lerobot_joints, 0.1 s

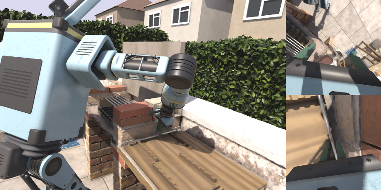R joints 65 96 -82 117 89 -40 52, 318 -446 60, 18 26 -95, 54 78 32, 19. L joints 129 67 -78 124 115 -110 63, 342 308 400, 0 0 -100, 0 100 0, 110. Torso joints 463. Base. Camera -538 -707 506, 89 39 -26, 41 -91 5
{"right_j1.pos": 64.8, "right_j2.pos": 95.6, "right_j3.pos": -82.2, "right_j4.pos": 117.3, "right_j5.pos": 89.2, "right_j6.pos": -40.5, "right_j7.pos": 51.9, "right_grip.pos": 17, "left_j1.pos": 129.4, "left_j2.pos": 67.2, "left_j3.pos": -77.6, "left_j4.pos": 124.3, "left_j5.pos": 115.2, "left_j6.pos": -110.3, "left_j7.pos": 62.7, "left_grip.pos": 100, "t1.pos": 463.4, "forward.pos": 0.0, "left.pos": 0.0, "turn_left.pos": 0.0}

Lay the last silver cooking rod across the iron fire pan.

{"right_j1.pos": 63.5, "right_j2.pos": 93.7, "right_j3.pos": -83.1, "right_j4.pos": 115.7, "right_j5.pos": 87.4, "right_j6.pos": -38.6, "right_j7.pos": 52.6, "right_grip.pos": 17, "left_j1.pos": 129.4, "left_j2.pos": 67.2, "left_j3.pos": -77.6, "left_j4.pos": 124.3, "left_j5.pos": 115.3, "left_j6.pos": -110.3, "left_j7.pos": 62.7, "left_grip.pos": 100, "t1.pos": 463.4, "forward.pos": 0.0, "left.pos": 0.0, "turn_left.pos": 0.0}
